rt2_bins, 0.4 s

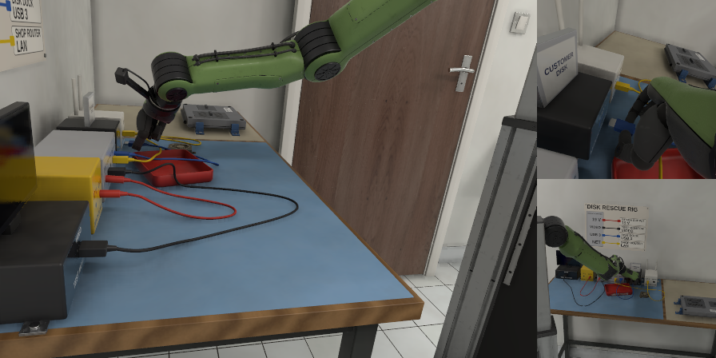R 397 -686 25, 25 -26 -93, -56 -83 8, 4, tips 18 32 107, 18 58 108, 7 45 62, -10 43 56. Base. Camera 759 109 268, -66 -68 -33, -74 67 10

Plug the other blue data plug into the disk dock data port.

0 124 130 150 119 133 126 255 128 128 128 128 128 128 128 128 128 128 128 128 128 128 128
